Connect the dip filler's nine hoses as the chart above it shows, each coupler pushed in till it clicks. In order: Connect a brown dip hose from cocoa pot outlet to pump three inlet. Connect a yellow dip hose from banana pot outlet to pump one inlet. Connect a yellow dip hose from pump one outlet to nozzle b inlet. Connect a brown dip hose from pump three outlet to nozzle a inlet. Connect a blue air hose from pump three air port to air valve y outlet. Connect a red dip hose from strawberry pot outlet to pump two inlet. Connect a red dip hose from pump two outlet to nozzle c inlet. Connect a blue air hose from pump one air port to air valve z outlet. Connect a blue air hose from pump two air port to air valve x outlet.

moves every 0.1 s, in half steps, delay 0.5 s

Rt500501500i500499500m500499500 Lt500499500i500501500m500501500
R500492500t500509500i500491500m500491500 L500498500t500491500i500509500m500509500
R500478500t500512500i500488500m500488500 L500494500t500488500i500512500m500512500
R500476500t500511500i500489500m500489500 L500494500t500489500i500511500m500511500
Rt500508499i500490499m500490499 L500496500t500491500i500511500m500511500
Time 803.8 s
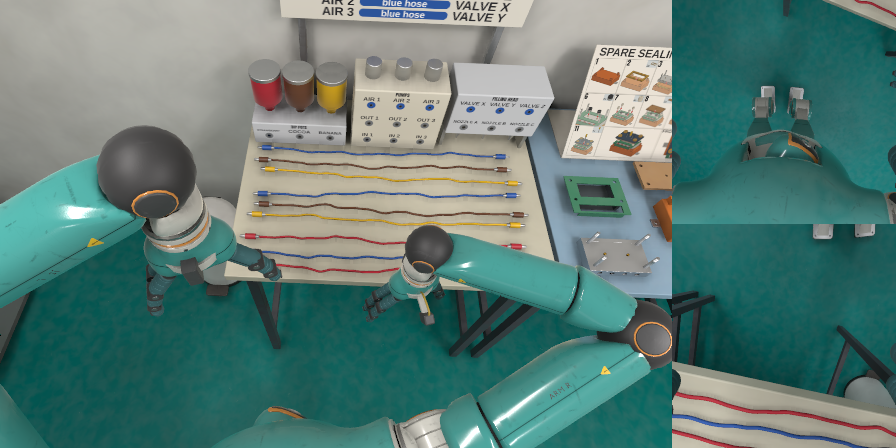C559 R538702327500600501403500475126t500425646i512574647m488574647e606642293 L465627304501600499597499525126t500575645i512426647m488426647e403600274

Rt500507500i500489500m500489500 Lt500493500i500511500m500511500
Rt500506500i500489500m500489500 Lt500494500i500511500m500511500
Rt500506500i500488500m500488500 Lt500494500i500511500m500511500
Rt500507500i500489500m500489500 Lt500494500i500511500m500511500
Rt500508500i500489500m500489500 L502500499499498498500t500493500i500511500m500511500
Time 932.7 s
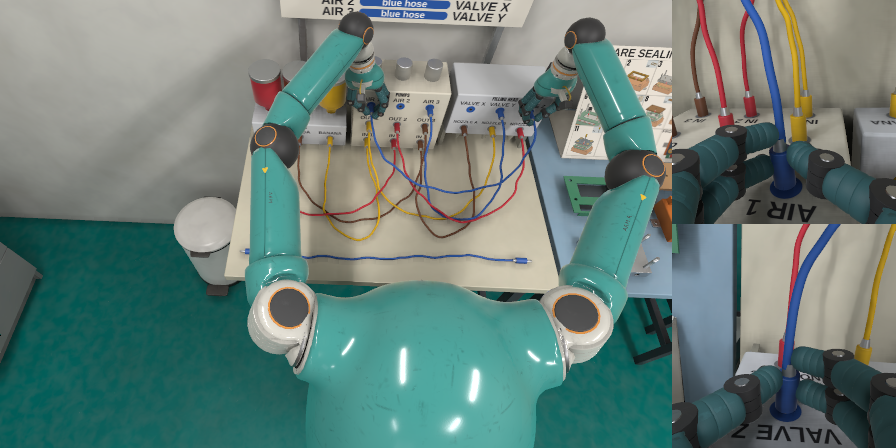C559 R629695445500600504400500490005t500491643i512512646m488514646e642657374 L525696449521598503404520518005t500510644i512489646m488487647e474659388

Lt500482491i500515494m500519492
Lt500480490i500516493m500520491
Lt500478487i500519491m500522489
R499500508 L501502502t500475485i500521489m500524488
R499500513 L501502504
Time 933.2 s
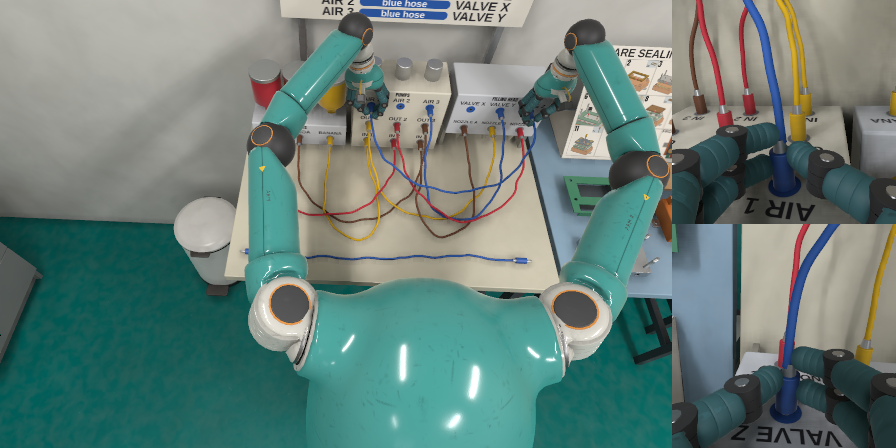C559 R629695445500600505400500490005t500491642i512512646m488514646e645657373 L525697449521598503404520517005t500510644i512489646m488487647e472660388

R500500517 L502502506
R500502520 L501502509t500478487i500519491m500522489
Lt500483492i500514494m500518493
R500502517 Lt500480490i500517493m500520491
R500500507 L501502504t500477487i500519491m500522489
R499500498 L501502502t500475485i500521489m500525488
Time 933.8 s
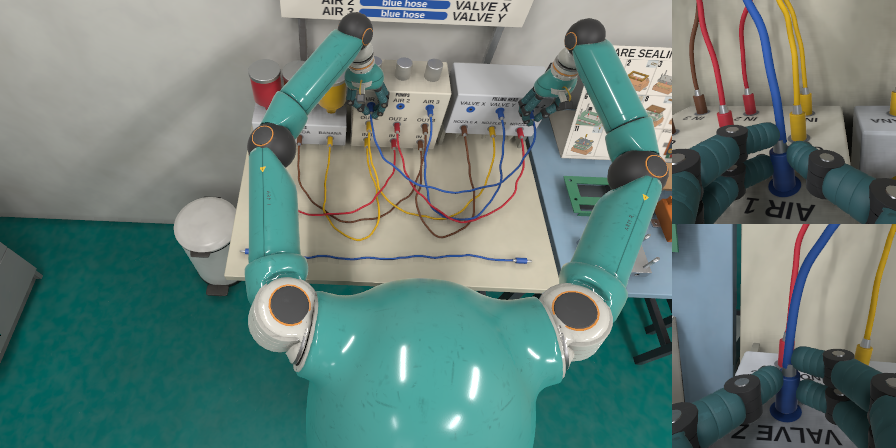C559 R629695446500600504400500490005t500491642i512512646m488514646e643657373 L525697449521598503404520517005t500510644i512489646m488487647e473660388

R499502496 L500502500i500521489
R499502496
Lt500475485
hold
hold
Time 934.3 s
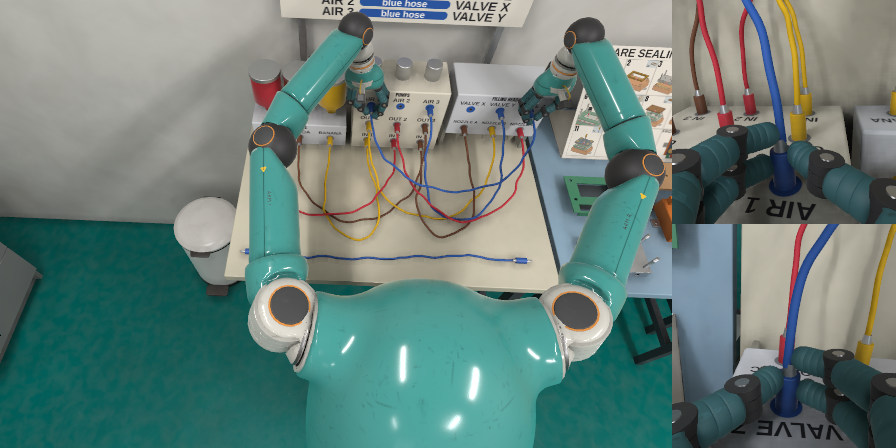C559 R629695446500600505400500490005t500491642i512512646m488514646e643657373 L525697449521598503404520517005t500511644i512489646m488487647e473660388

R499500498t500518490i500483492m500481492 Lt500479488i500517491m500521490
R499498498t500505498i500495497m500493497 L499500498t500493496i500505497m500508496
Rt500489502i500507500m500506500 Lt500509501i500492500m500494499
Rt500485503i500511501m500509501 L499498498t500514502i500488501m500489500
R500482490t500484503i500511501m500511501e505484494 L493480490t500515502i500487501m500488500e488484497
R500454480500502500500t500490502i500507501m500507501 L486454480500498500500t500510501i500492501m500492500
R498448460500512500500t500497500m500503500 L471446459497488500500t500503500m500497500
R493466439500524500500 L456460438496474501500
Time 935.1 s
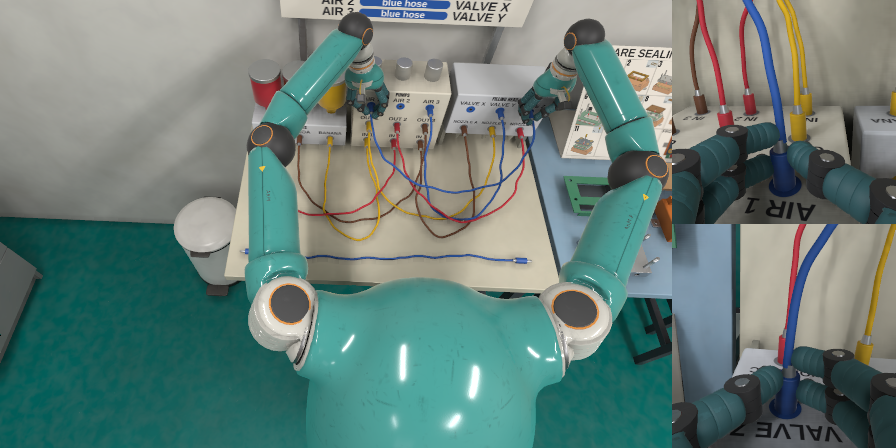C559 R629695446500600506400500490007t500490643i512513646m488514646e644657373 L525697449521598503404520517007t500511644i512488646m488487647e472660388

R492488430498534501500t500501500e551484454 L446482431497464502500m500501500
R490502431498538501500e548486451 L446496431495462503500
R489510437498538501500e542494455 L449506436494462502500
R490516438498538501500 L447514440492460503500
R491516443498538501500 L448516441492460503500
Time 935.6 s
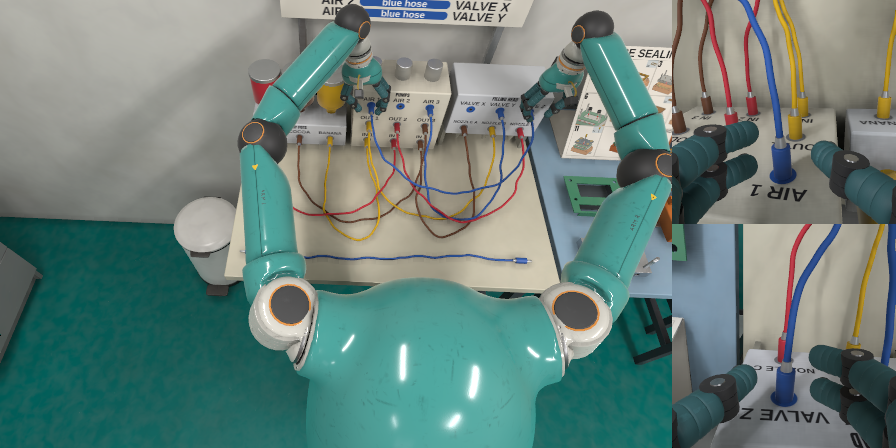C559 R629687440500600506400500496032t500475645i512524647m488524647e650653368 L521688443521598504403520511033t500526645i512476647m488476646e462656386

R489514444500538503500 L448514441494462502500
R491514443498538504500 L447518442494462502500
R491514443497540502500 L448518444495462503500e440494454
R489514444498540501500 L448516444495462503500
R491516443498538501500 L449516443494462502500
